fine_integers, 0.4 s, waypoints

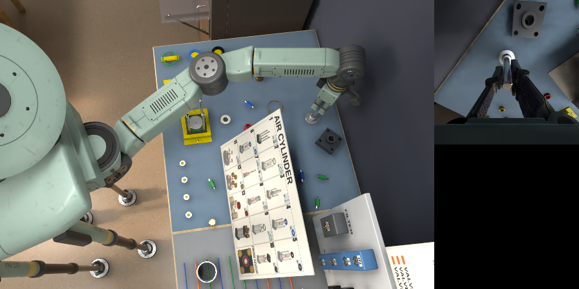R 892 -70 931, 0 0 -100, -88 -48 0, 15. Base. Camera 368 -359 1938, 16 29 -95, 91 -42 2
89183,-6969,93058,-26970,16080,20,1488,0,0,0

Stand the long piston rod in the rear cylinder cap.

88126,-6646,97004,-26987,16098,-2,689,-12,4,1
